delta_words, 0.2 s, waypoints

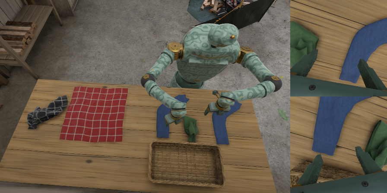R 182 991 354, -1 100 0, 90 1 44, 70. L 451 984 411, 0 100 0, 100 0 1, 87. Base. Camera 1900, 1 88 48, 100 -1 0

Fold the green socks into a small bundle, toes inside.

R right 0 L left 33 down 8 near 14 cw 2 open 2 B500500500
